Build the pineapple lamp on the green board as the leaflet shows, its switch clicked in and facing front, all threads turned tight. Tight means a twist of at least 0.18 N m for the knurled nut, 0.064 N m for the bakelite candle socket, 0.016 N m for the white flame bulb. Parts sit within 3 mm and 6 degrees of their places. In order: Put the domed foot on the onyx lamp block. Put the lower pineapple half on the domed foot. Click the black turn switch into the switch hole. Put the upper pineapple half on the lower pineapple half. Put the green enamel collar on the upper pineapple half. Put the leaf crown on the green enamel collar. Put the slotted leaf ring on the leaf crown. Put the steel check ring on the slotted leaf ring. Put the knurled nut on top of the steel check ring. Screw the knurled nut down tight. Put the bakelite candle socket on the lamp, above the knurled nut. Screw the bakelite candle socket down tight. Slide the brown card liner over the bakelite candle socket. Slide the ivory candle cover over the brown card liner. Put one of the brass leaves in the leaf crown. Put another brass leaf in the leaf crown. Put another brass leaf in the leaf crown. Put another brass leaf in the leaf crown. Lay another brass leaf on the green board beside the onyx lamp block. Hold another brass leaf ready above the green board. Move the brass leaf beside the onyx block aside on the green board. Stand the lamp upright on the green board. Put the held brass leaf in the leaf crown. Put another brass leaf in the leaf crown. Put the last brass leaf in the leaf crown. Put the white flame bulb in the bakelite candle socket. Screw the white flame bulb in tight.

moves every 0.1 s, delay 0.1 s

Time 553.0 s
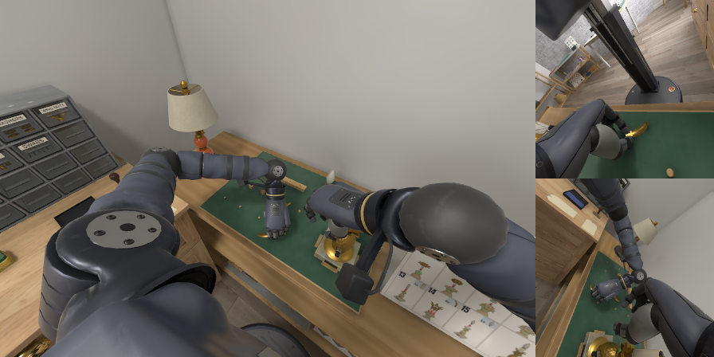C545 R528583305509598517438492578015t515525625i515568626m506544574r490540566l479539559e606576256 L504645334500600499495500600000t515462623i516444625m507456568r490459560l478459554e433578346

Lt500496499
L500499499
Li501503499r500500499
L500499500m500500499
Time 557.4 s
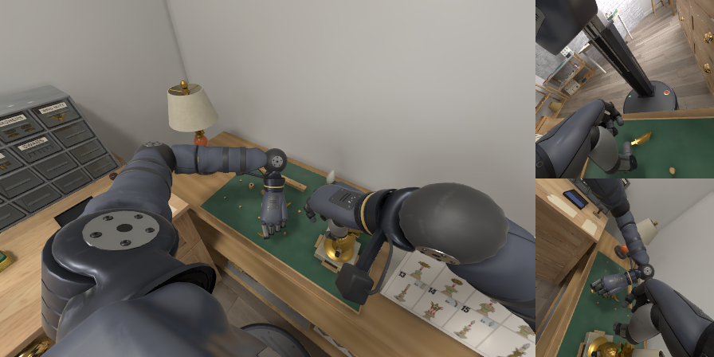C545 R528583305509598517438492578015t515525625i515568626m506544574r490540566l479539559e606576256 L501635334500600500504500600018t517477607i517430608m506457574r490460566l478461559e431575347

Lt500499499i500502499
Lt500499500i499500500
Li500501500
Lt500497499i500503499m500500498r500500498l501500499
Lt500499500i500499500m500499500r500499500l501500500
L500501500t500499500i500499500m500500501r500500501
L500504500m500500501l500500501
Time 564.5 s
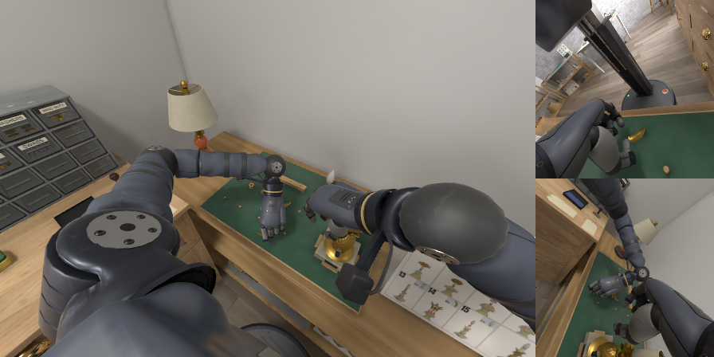C545 R528583305509598517438492578015t515525625i515568626m506544574r490540566l479539559e606576256 L501640335500600500505500600012t518472607i517433608m506457574r490460566l479461560e431577346

hold
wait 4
L502504500
L504508500
L505512499
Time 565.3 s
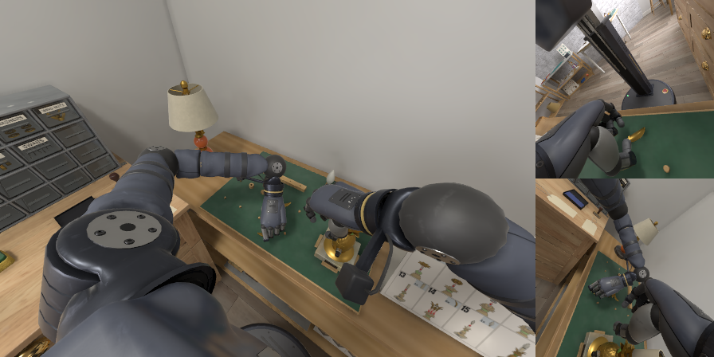C545 R528583305509598517438492578015t515525625i515568626m506544574r490540566l479539559e606576256 L501642335500600500505500600012t518472606i517433608m506457574r490460566l479461560e431577346

L505514499
L503514500
L501512500
L500509500
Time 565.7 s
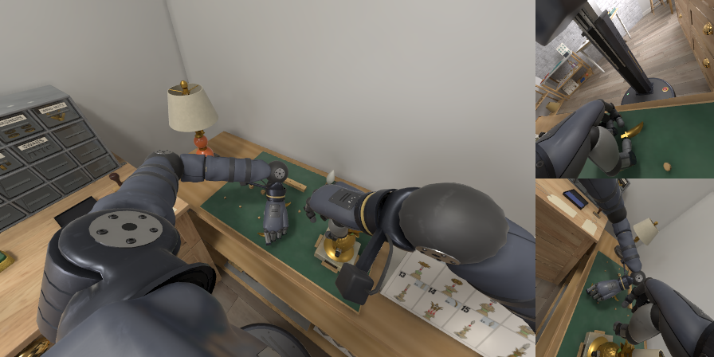C545 R528583305509598517438492578015t515525625i515568626m506544574r490540566l479539559e606576256 L503647335500600500505500600012t518472606i517433608m506457574r490460566l479461560e434580346

L501507500
hold
L500501499
hold
L500501500
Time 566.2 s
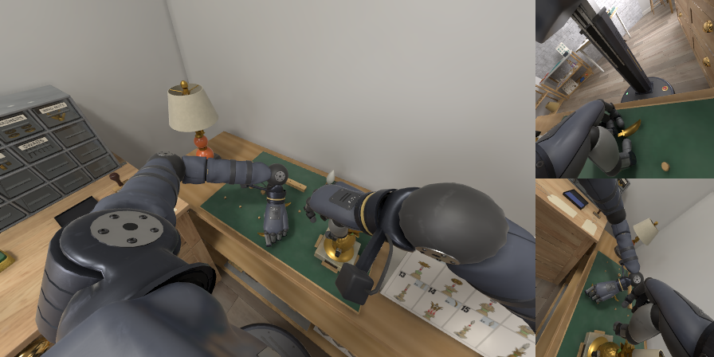C545 R528583305509598517438492578015t515525625i515568626m506544574r490540566l479539559e606576256 L503650335500600500505500600012t518472606i518434607m506457574r490460566l479461560e435582346

hold
hold
Lt500495500i500504501
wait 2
Li501505500
Lt500499500i501505500
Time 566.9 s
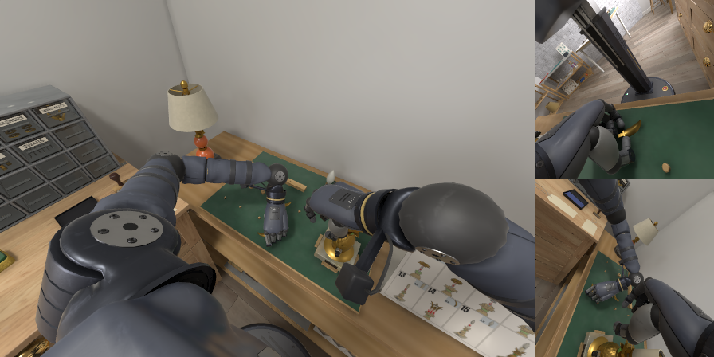C545 R528583305509598517438492578015t515525625i515568626m506544574r490540566l479539559e606576256 L503649335500600500505500600006t518468606i518437608m506457574r490460566l479461560e435582346

Lt500499500
Lt500498500i500505500
Lt500497500
Lt500497500i500505500
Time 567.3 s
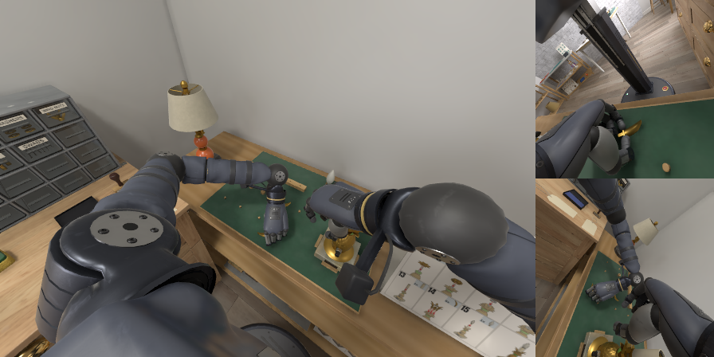C545 R528583305509598517438492578015t515525625i515568626m506544574r490540566l479539559e606576256 L503649335500600500505500600002t518466606i518441608m506457574r490460566l479461560e435582346

Lt500500499i500501499r500500499
Lt500499498i500502498m500500497r500500497l500500498
hold
Lt500497499i500503500m500500497r500500497l501500497
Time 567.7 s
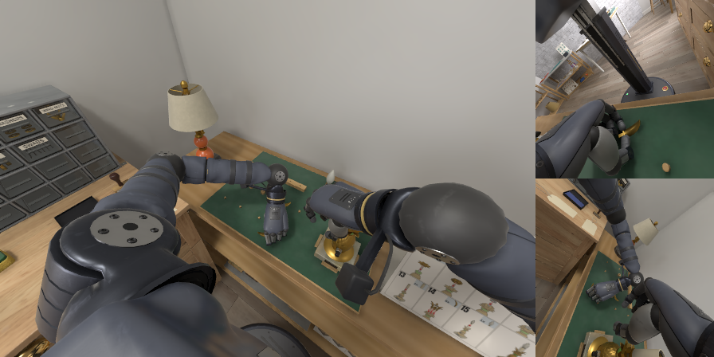C545 R528583305509598517438492578015t515525625i515568626m506544574r490540566l479539559e606576256 L503650335500600500505500600001t517466606i518442607m506457573r490460565l479461559e435582346

Lm500500497r500500497
Lm500500497l501500498
Lm500500497r500499497l500499498
hold
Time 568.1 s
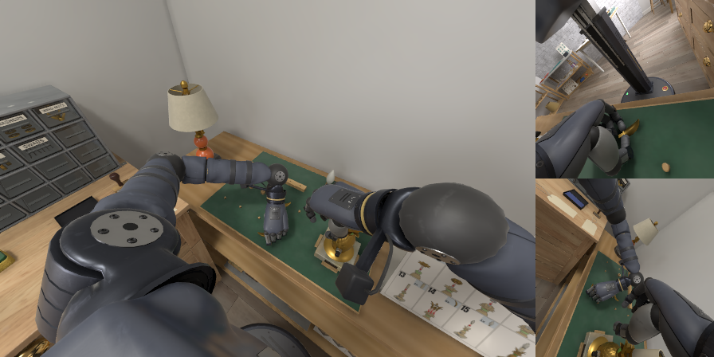C545 R528583305509598517438492578015t515525625i515568626m506544574r490540566l479539559e606576256 L503650335500600500505500600000t517465606i518443607m506457569r490460562l479461556e435582346

Lm500499498l500499498
L500499501i501503499r500499499
L500498501
L500496500i500502499
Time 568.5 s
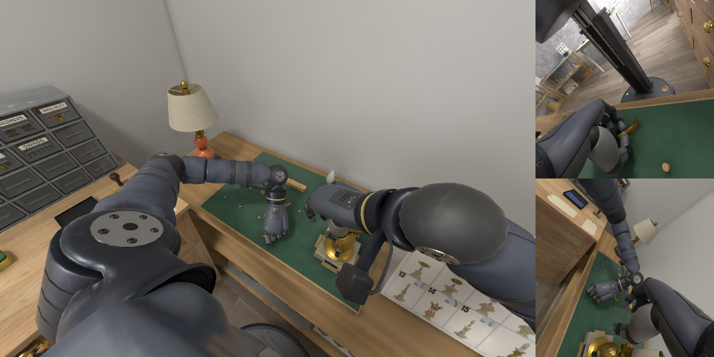C545 R528583305509598517438492578015t515525625i515568626m506544574r490540566l479539559e606576256 L503649335500600500505500600000t517464605i519443607m506456567r490459560l479460554e435582346

L500494499m500500501l500500501
L500492499r500500501
L500490500
L500486501m500500501
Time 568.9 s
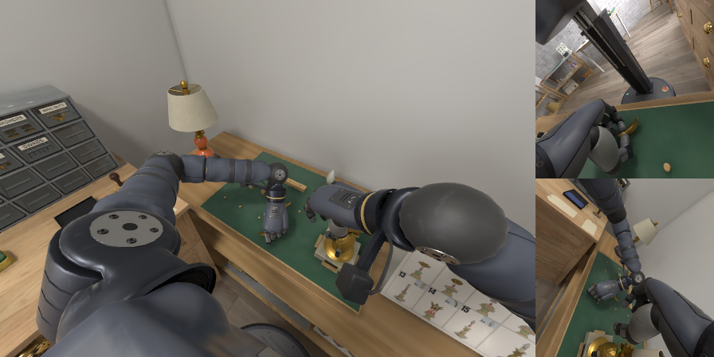C545 R528583305509598517438492578015t515525625i515568626m506544574r490540566l479539559e606576256 L503648335500600500505500600000t517464605i519444607m506456567r490458559l478459554e434581346

L500483501
L500482500
L500485499
L500489499
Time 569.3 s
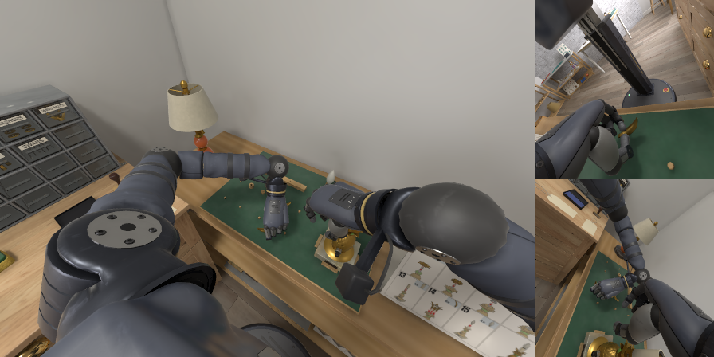C545 R528583305509598517438492578015t515525625i515568626m506544574r490540566l479539559e606576256 L503640335500600500505500600000t517464605i519444607m507456568r490458560l478459554e433578346

L500494500
hold
hold
hold
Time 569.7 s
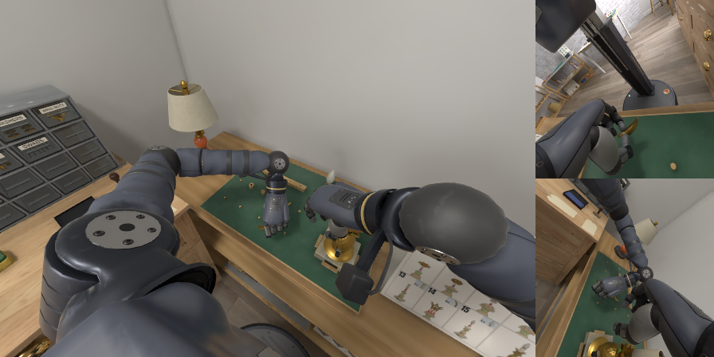C545 R528583305509598517438492578015t515525625i515568626m506544574r490540566l479539559e606576256 L503637335500600500505500600000t517464605i519444607m507456568r490458560l478459554e433577347

hold
hold
hold
hold
L501496499500498500500
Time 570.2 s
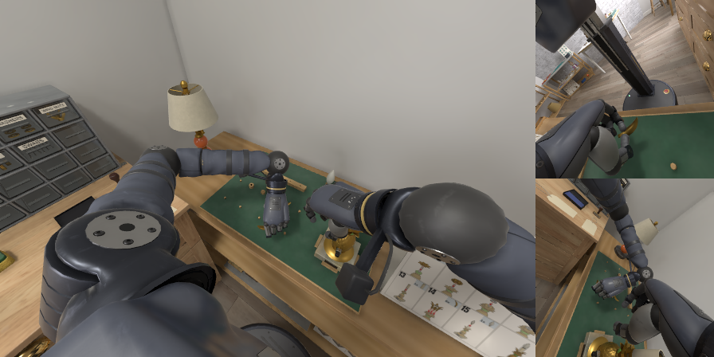C545 R528583305509598517438492578015t515525625i515568626m506544574r490540566l479539559e606576256 L503637335500600500505500600000t517464605i519444607m507456568r490458560l478459554e433577347

L503493498500495500500
L505492497499492501500t501499500
L507493495498488502500
L509494494497484503500
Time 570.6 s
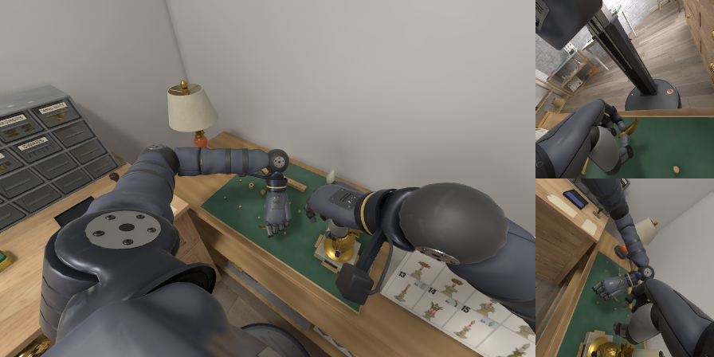C545 R528583305509598517438492578015t515525625i515568626m506544574r490540566l479539559e606576256 L504635334499600500498500600000t517464605i519444607m507456568r490458560l478459554e432577347

L510495494497482503500e498497500
L510494495496482503500e498497500
L510494495496482503500e498497500
L509494495495482504500e497499499
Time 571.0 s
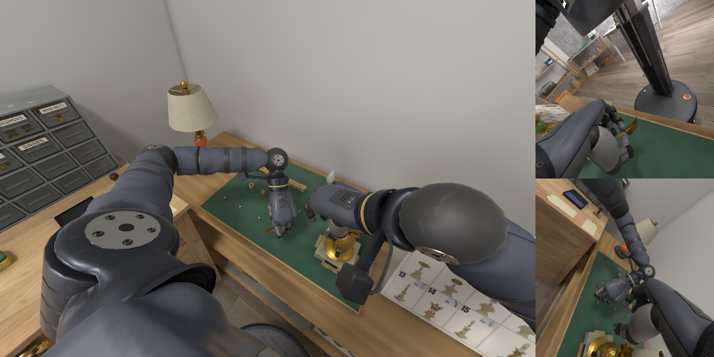C545 R528583305509598517438492578015t515525625i515568626m506544574r490540566l479539559e606576256 L508633332495600494473504596000t518464606i519444607m507456568r490458560l478459554e431576347

L509493496494482504500
L508493497494482504500
L508493498494483504500
L507492499493483503500
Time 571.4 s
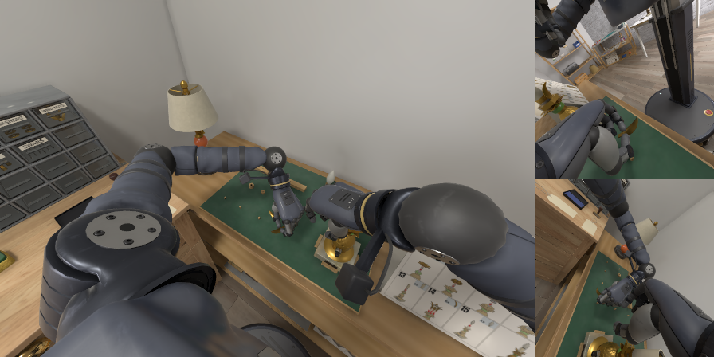C545 R528583305509598517438492578015t515525625i515568626m506544574r490540566l479539559e606577256 L512630329492598484447509584000t518464606i519444607m507456568r490458560l478459554e430576346

L507491500492483503500
L506490500491484503500i500502499
L506489500490484503500
L505489501490484502500
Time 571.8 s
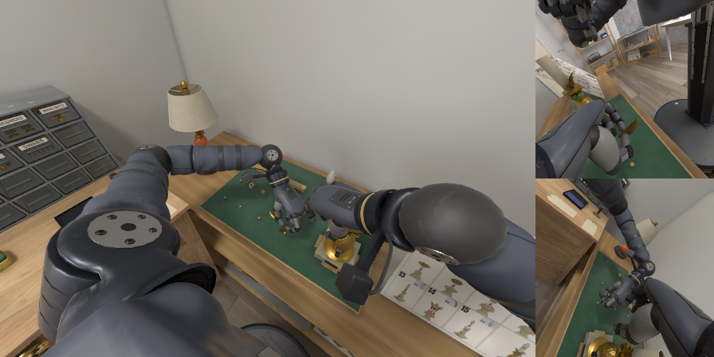C545 R528583305509598517438492578015t515525625i515568626m506544574r490540566l479539559e606577256 L515626329492595471427515567000t518464606i519444607m507456568r490458560l478459554e428575345

L505489501490484501500
L505488501489484501500
L504488502488485501500
L504488502489485500500
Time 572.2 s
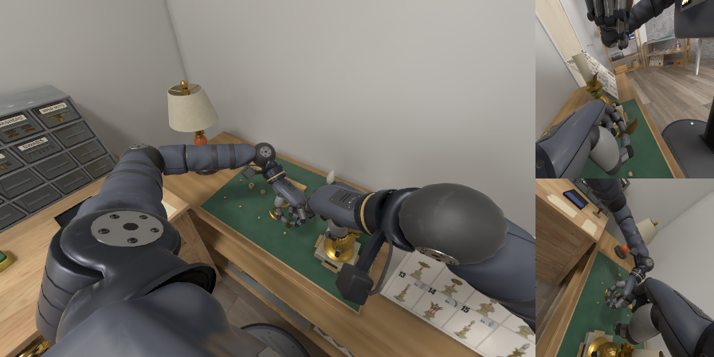C545 R528583305509598517438492578015t515525625i515568626m506544574r490540566l479539559e606577256 L518621329499589455413522545000t518464606i519444607m507456568r490458560l478459554e424574344

L504487503489485499500
L504487502488485498500
L504487502489485497500t500499500e486492494
L504487502489485496500
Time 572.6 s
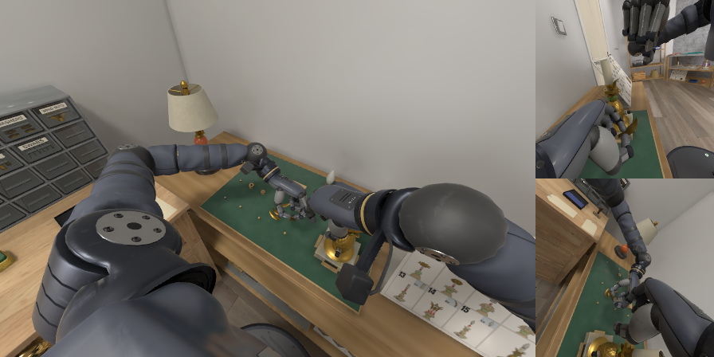C545 R528583305509598517438492578015t515525625i515568626m506544574r490540566l479539559e606577256 L520615329512580441406528520000t518464606i519444607m507456568r490458560l478459554e418573341

L503487502489485495500
R499499504500501499500 L503487501490485495500
R497498509501502497500 L504487502490484494500
R494496518503502494500 L504487502490484493500
